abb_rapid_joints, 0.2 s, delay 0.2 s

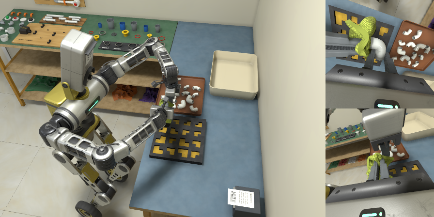R joints 96 7 -94 80 -33 38 -59, 401 213 226, -24 88 -42, 97 26 0, 6. L joints 118 57 -102 107 -73 99 -113, 408 267 209, -1 3 -100, -32 95 4, 26. Torso joints 361. Base. Camera 855 -704 1292, -31 61 -73, 90 44 -2
T_ROB_R: MoveAbsJ [95.5,7.1,-93.8,80.3,-32.6,38.3,-59.2], vmax, fine, tool0;
T_ROB_R: g_MoveTo 5.8;
T_ROB_L: MoveAbsJ [118.1,57.4,-101.7,106.8,-73.1,99.1,-112.7], vmax, fine, tool0;
T_ROB_L: g_MoveTo 26.5;
Set_torso [361.3];
Set_base [0.0,0.0,0.0];

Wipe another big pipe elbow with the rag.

T_ROB_R: MoveAbsJ [96.5,6.8,-94.2,80.5,-32.9,38.3,-58.5], vmax, fine, tool0;
T_ROB_R: g_MoveTo 4.4;
T_ROB_L: MoveAbsJ [118.3,57.0,-101.9,106.8,-73.2,99.7,-110.4], vmax, fine, tool0;
T_ROB_L: g_MoveTo 0.5;
